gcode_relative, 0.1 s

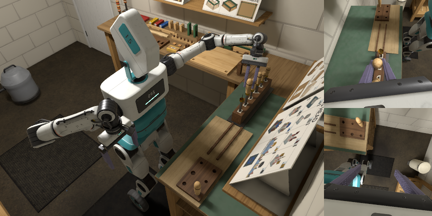R 289 -326 345, 0 0 -100, 1 -100 0, 128. L 450 464 234, 14 -48 -86, -96 -26 -1, 31. Base. Camera 855 -605 1182, -52 48 -71, 75 65 -10

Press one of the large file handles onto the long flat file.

T2 G91 G1 X0.2 Y-0.5 Z1.0 A0.0 B0.0 C0.0 S45.0
